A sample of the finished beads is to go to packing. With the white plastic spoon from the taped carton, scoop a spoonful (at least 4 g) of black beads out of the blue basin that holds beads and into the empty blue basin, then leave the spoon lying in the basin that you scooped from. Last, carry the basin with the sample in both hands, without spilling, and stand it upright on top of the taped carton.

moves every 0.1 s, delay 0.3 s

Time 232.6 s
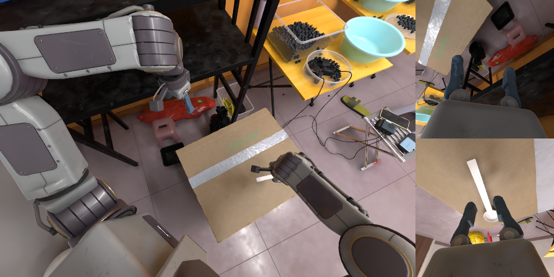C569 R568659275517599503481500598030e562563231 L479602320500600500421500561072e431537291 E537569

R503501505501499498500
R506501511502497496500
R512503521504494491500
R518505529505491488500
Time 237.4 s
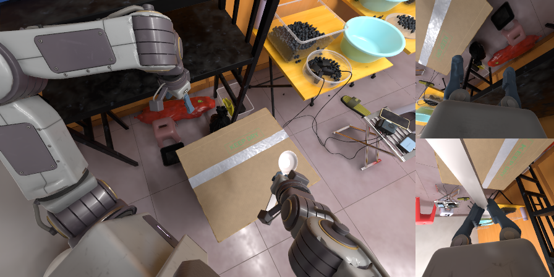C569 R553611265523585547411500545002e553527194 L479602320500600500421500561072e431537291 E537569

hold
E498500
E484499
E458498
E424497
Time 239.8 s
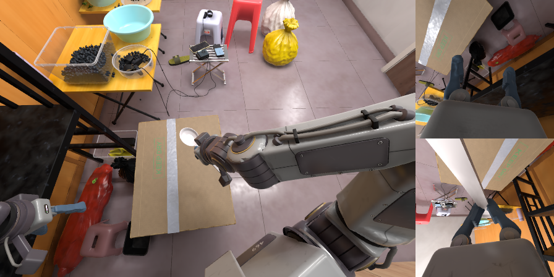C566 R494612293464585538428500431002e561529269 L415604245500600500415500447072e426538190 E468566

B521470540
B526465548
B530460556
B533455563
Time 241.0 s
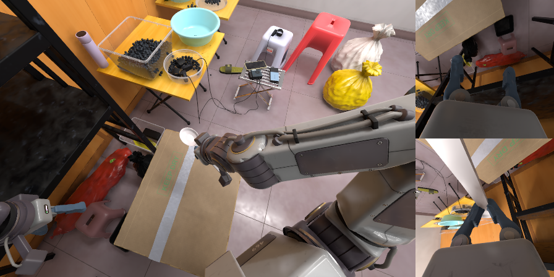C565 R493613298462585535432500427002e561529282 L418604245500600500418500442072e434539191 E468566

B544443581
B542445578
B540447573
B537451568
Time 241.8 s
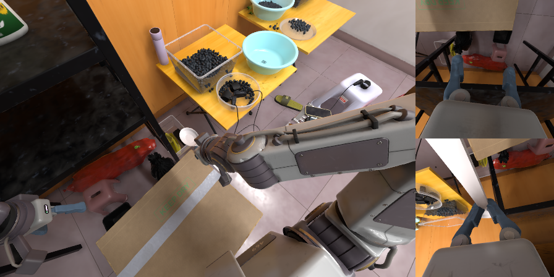C566 R491610296462585536431500428002e559527278 L415602245500600500418500443072e429536190 E468566

B516478531
B511484522
B506491512
B501495505
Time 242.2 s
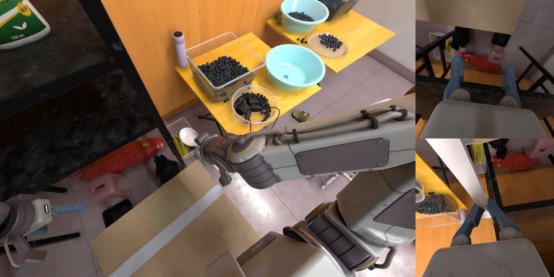C566 R493612295463585537429500429002e560528273 L416604245500600500416500445072e428538190 E468566

B499494505
B497486509
B496477515
B494468521
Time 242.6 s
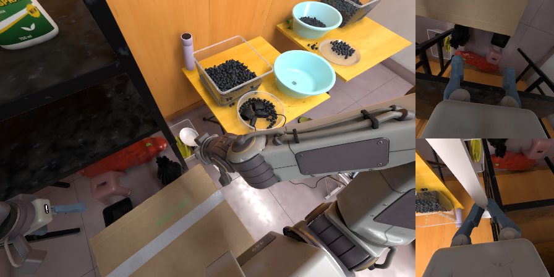C566 R495613291464585538428500431002e562529266 L416604243500600500415500447072e428539187 E468566

B493461527
B492453532
B491447536
B490441540
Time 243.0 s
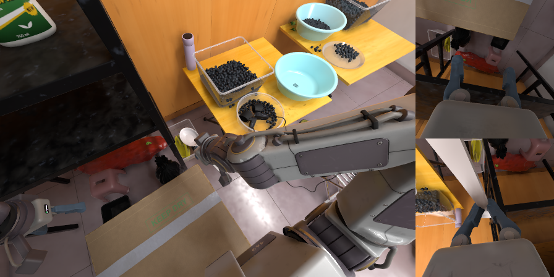C566 R495612293463585537429500430002e564528271 L417603244500600500416500446072e431538189 E468566

B490437543
B489433546
B489429548
B488427549
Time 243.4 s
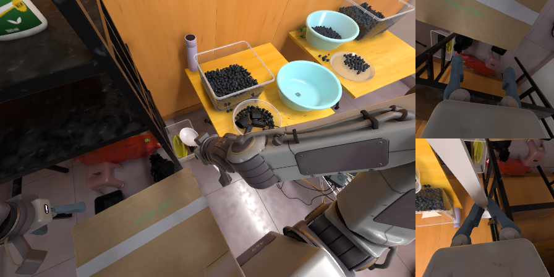C566 R491608294463585537429500429002e561524273 L414599244500600500416500445072e430534188 E468566

B488425550
B488425551
B489426551
B489428549
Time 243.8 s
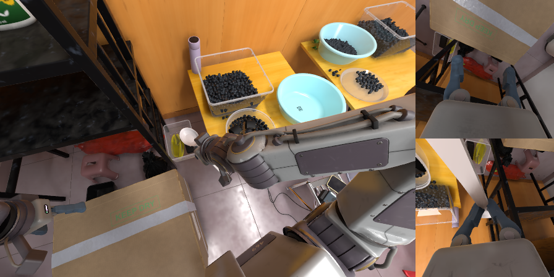C566 R498613297463585537430500429002e568530277 L421605247500600500416500445072e437539192 E468566

B489430547
B489433545
B490438542
B491444538
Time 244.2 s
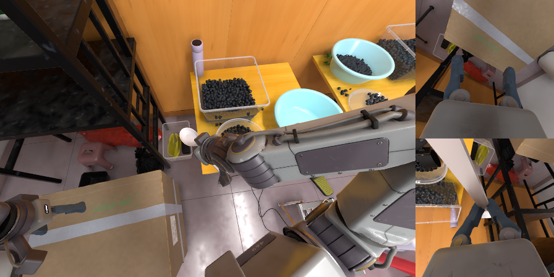C565 R499612292463585537430500429002e569528271 L422603242500600500416500445072e438538187 E468566

B492450534
B493456530
B493463526
B494471520
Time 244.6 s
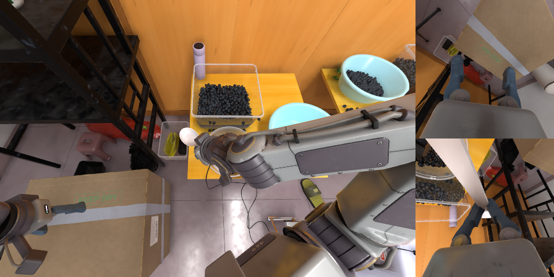C566 R494614293463585537429500429002e562531272 L416606243500600500416500445072e431541188 E468566

B496479514
B498487508
B499494504
B497495502
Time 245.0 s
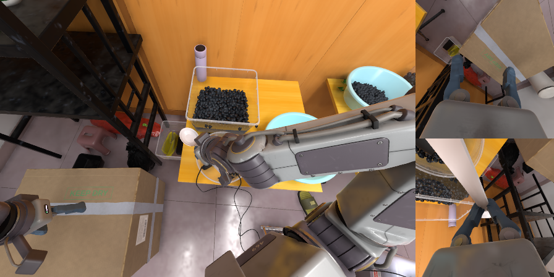C566 R497608292464585537428500430002e564525269 L418600244500600500416500447072e430534188 E468566

B493490502
B488482504
B484474507
B479467509
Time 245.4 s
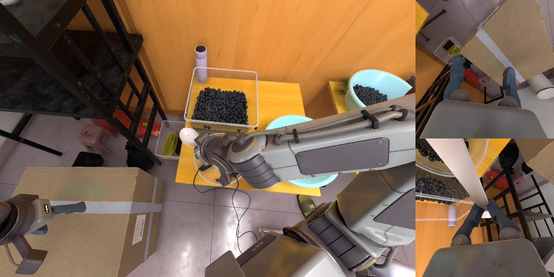C566 R494611290463585537428500430002e562528266 L415602242500600500415500447072e428537186 E468566

B475461510
B472455511
B470450513
B467446514
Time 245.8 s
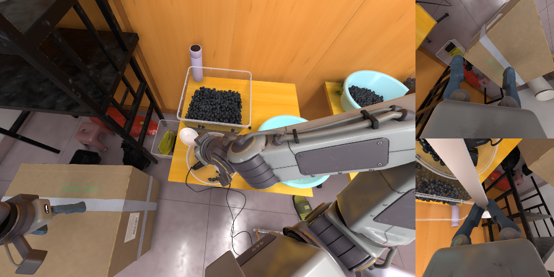C566 R496612292464585538428500431002e566529267 L418604243500600500415500447072e432538187 E468566

B464442515
B462439515
B462437516
B461436516
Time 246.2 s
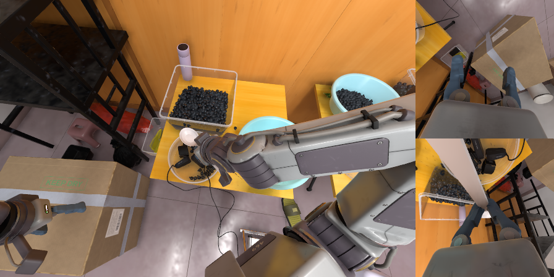C566 R501610290463585537429500430002e571527266 L423602241500600500416500446072e438536185 E468566

B461436517
B461437516
B462438516
B463440515
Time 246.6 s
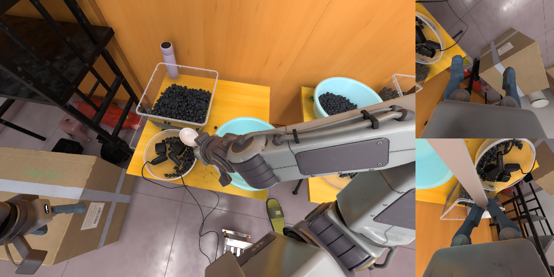C566 R498610293463585537428500430002e569527270 L420602245500600500415500447072e436536189 E468566

B465443515
B467447514
B470451513
B473456511
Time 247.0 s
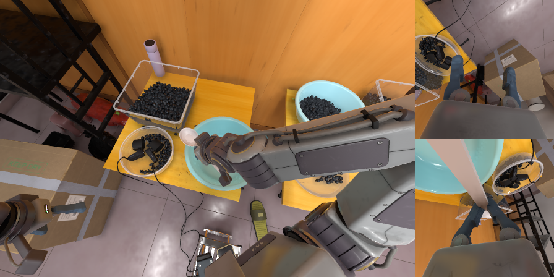C566 R499614291463585537428500430002e569530268 L421605243500600500415500447072e435540187 E468566

B477462509
B480469508
B485476506
B489483505
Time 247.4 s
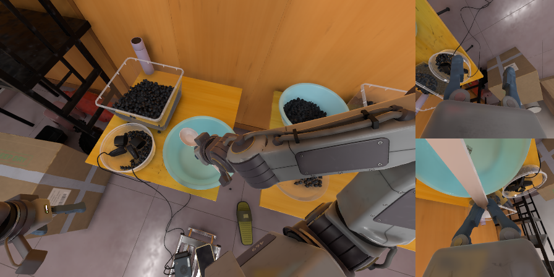C566 R495616291464585538428500431002e563532267 L416608243500600500415500447072e429542188 E468566

B494490503
hold
hold
hold
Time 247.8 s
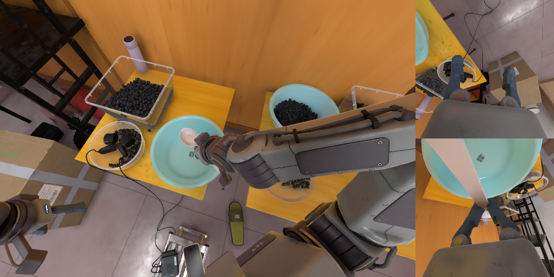C566 R494611292464585538428500431002e561527267 L415602244500600500415500447072e426537188 E468566

hold
hold
hold
hold
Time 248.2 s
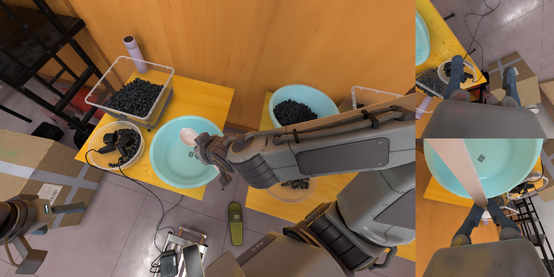C566 R492611292464585538427500431002e560527267 L414602244500600500415500448072e425537189 E468566

hold
R506500505499499499500e508504508
R514501512499498497500e518509516
R528502524497497495500e531513521
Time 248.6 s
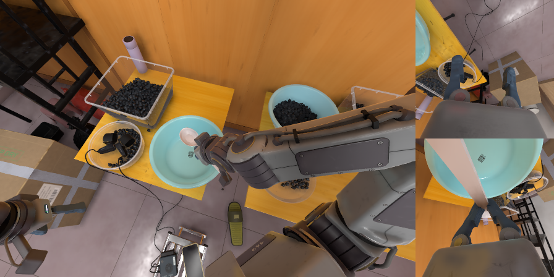C566 R493611292464585538427500431002e560527267 L414602244500600500415500448072e425537189 E468566

R539502535496495492500e539514519
R549503542495494490500e543515515
R554503546495493489500
R556504548495493489500
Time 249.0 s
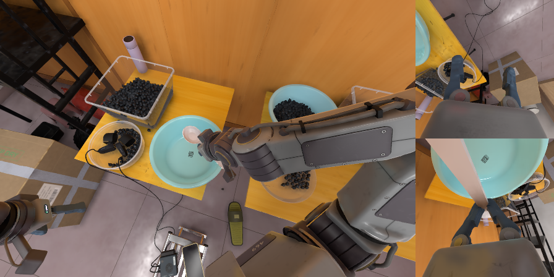C566 R504611296466587536429501430002e574530272 L420602245500600500414500448072e430537189 E468566

R557503549495493489500
R557503549495493488500
R558503549495493488500
R558503548495493488500
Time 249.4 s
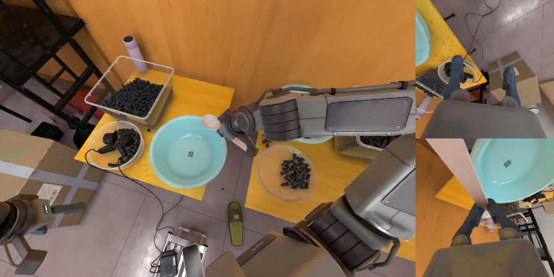C566 R521612311474593527435504424002e586535275 L420602245500600500414500448072e430537189 E468566

R560503547495493488500
R562503544494493487500
R564502541494493487500
R566502536494492486500
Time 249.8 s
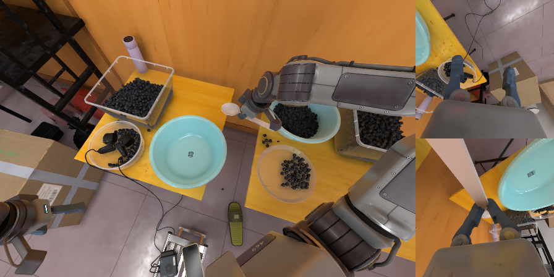C566 R540613327484597519442506419002e588538277 L420602245500600500414500448072e430537189 E468566

R569502531494491486500
R571502525494491485500
R573502520494491485500
R575501514494491485500
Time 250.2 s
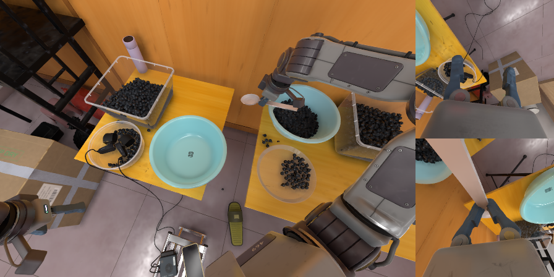C566 R561614339496599511450507414002e583539280 L420602245500600500414500448072e430537189 E468566

R576502509494490484500
R577501504493490484500
R577502500493490484500
R576501497493490484500
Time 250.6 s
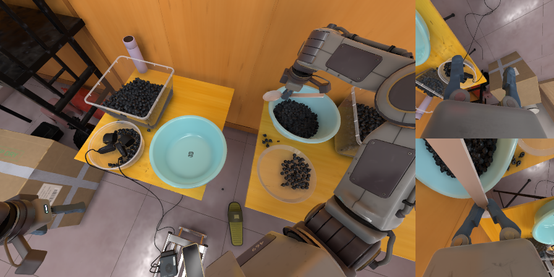C566 R585615345510599503460507408002e579542285 L420602245500600500414500448072e430537189 E468566

R576501495493490484500
R574501494493491485500
R570501495494491486500
R557501496495493488500
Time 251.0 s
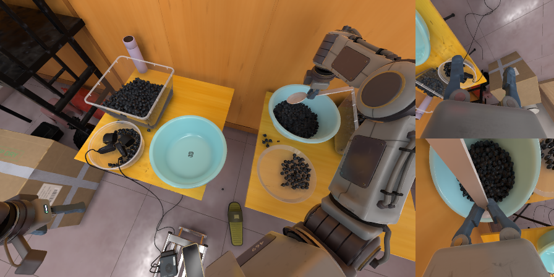C566 R610616345527596497472505404002e579546288 L420602245500600500414500448072e430537189 E468566

R541500497496494490500
R523499499
R510499500
hold
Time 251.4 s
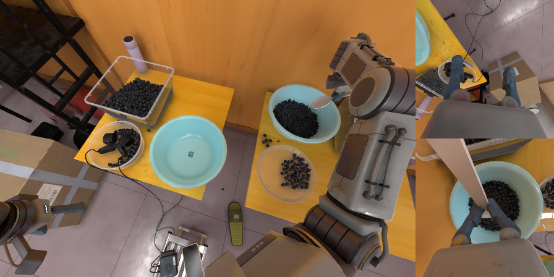C566 R631617343540591493481501402002e582552292 L420602245500600500414500448072e430537189 E468566

hold
hold
R499505500
R497512500500500499500
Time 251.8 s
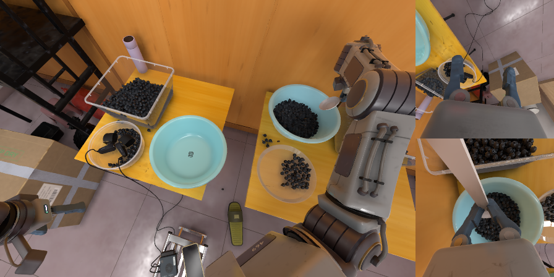C566 R635617343544589492484500401002e582552292 L420602245500600500414500448072e430537189 E468566

R495524501500500498500
R493533501500500497500
R492540501500500496500
R491542501500500496500
R490540500e501518509
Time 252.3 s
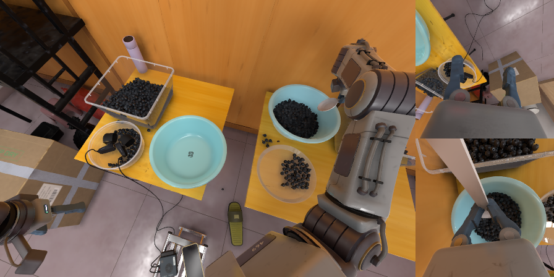C566 R634621343545589492484500401002e581555293 L420602245500600500414500448072e430537189 E468566

R491535500500500500500e503516507
R491528501501500502500
R492523502501499504500
R491520502501500507500
